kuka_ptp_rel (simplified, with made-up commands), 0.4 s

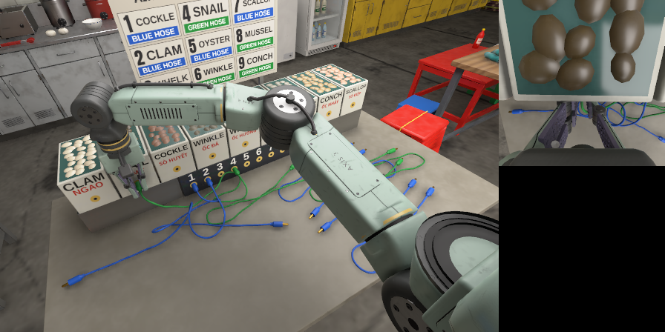R joints 3 107 -92 67 101 -92 64, 783 322 131, 10 0 -100, 1 -100 0, 14. Torso joints 615. Base. Camera 213 266 608, 68 -31 -67, -47 -88 -6

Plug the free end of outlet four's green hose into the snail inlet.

PTP_REL {A1 0.12, A2 -0.02, A3 0.05, A4 0.33, A5 -0.09, A6 0.09, A7 0.17}
GRIP(28.9)
